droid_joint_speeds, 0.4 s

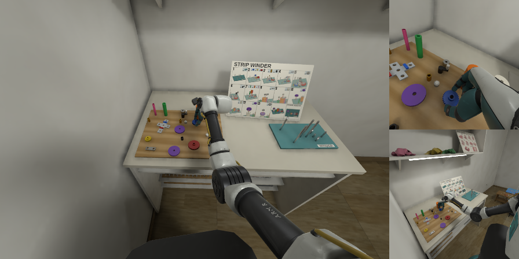R joints 47 -6 66 11 -71 10, 684 -108 47, 0 36 -93, 100 0 0, 21, tips 15 20 124, 15 68 126, 7 44 63, -10 41 57, -21 40 52. Torso joints 317. Base. Head -8 43. Camera 103 -14 598, 68 -10 -72, -14 -99 1

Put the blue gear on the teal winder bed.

[-0.10, 0.30, 0.50, 0.18, -0.36, 0.16, 0.94, 0.002, -0.008, 0.002, 0.000, 0.008, 0.002, 0.000, -0.001, 0.010, 0.001, 0.000, 0.009, -0.001, 0.001, 0.005, 0.000, 0.000, 0.000, 0.000, 0.00, 0.00]
